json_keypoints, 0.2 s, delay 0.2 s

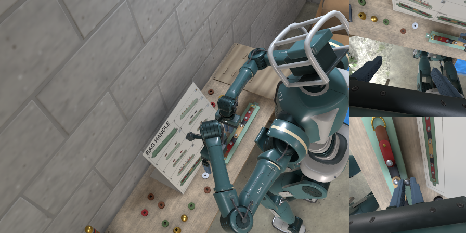R 347 85 55, 0 1 -100, 100 1 0, 14. L 250 344 293, 0 0 -100, 0 -100 0, 110. Base. Camera -143 828 1493, 44 -39 -81, -83 -53 -19
{"right": {"points": [346.9, 84.5, 175.2, 330.1, 85.3, 55.2, 363.9, 85.5, 55.2]}, "left": {"points": [249.8, 343.6, 413.1, 249.9, 278.6, 293.0, 249.7, 408.6, 293.1]}, "base": [0.0, 0.0, 0.000]}

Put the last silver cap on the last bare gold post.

{"right": {"points": [316.9, 145.5, 166.7, 307.2, 146.9, 46.6, 327.2, 147.0, 46.7]}, "left": {"points": [249.7, 343.7, 413.0, 249.9, 278.7, 293.1, 249.7, 408.7, 293.0]}, "base": [-0.1, 0.0, 0.000]}
